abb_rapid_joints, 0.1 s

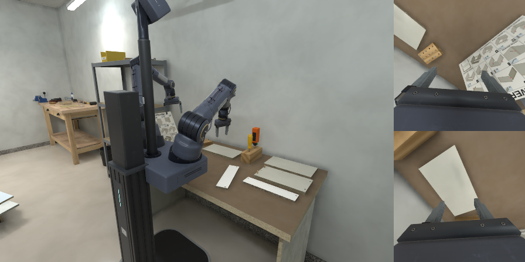R joints -16 69 11 58 -30 56 -33, 615 36 163, 10 12 -99, -93 36 -5, 71. L joints 24 18 4 92 -22 53 25, 479 414 305, 19 3 -98, -59 80 -9, 110. Torso joints 584. Base. Camera -558 -798 597, 71 65 -27, 68 -74 -1
T_ROB_R: MoveAbsJ [-15.6,69.1,10.9,57.9,-30.0,55.7,-33.2], vmax, fine, tool0;
T_ROB_R: g_MoveTo 71.1;
T_ROB_L: MoveAbsJ [23.8,18.5,3.9,92.1,-21.7,52.9,25.3], vmax, fine, tool0;
T_ROB_L: g_MoveTo 109.6;
Set_torso [584.3];
Set_base [0.0,0.0,0.0];

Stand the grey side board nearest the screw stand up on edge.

T_ROB_R: MoveAbsJ [-12.0,68.7,7.9,62.2,-27.5,42.6,-20.4], vmax, fine, tool0;
T_ROB_R: g_MoveTo 103.9;
T_ROB_L: MoveAbsJ [21.5,24.4,5.4,93.6,-23.1,44.0,25.0], vmax, fine, tool0;
Set_base [-0.1,-0.1,0.0];
